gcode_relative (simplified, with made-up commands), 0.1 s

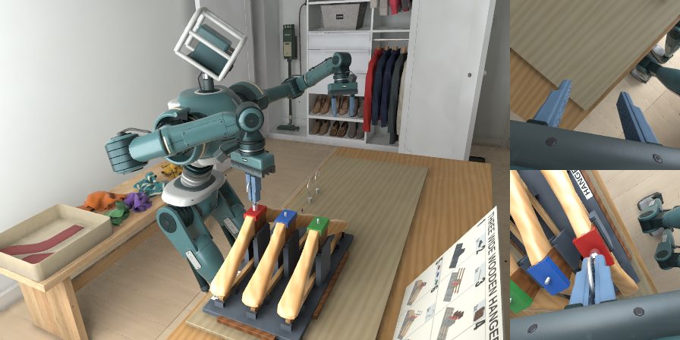R 384 -362 217, 0 0 -100, -95 32 0, 3. L 402 386 233, 13 -22 -97, -87 -50 0, 58. Base. Camera 820 -1149 678, -44 81 -40, 89 46 -6

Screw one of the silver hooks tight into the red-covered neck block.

T1 G91 G1 X0.0 Y0.0 Z0.0 A0.0 B0.0 C-2.4 S41.4
